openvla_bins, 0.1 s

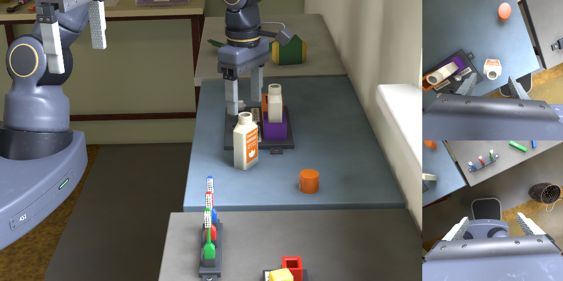R -196 -131 981, 4 91 42, -35 40 -84, 110. L 66 -77 1314, 4 91 42, -60 36 -71, 72. Camera 625, -4 -91 -42

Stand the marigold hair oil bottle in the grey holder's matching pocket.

128 128 128 128 128 128 255 128 133 130 128 128 128 167
